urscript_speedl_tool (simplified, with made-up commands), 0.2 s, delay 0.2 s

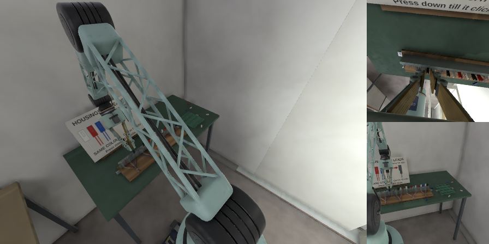R -335 711 603, 44 82 -36, 64 0 77, 15. Camera 820, 0 65 76, 100 0 0

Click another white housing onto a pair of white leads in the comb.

speedl(in_tool([-0.047, 0.211, -0.012, 0.36, 0.41, -0.16]), a=5)
rq_move(228)
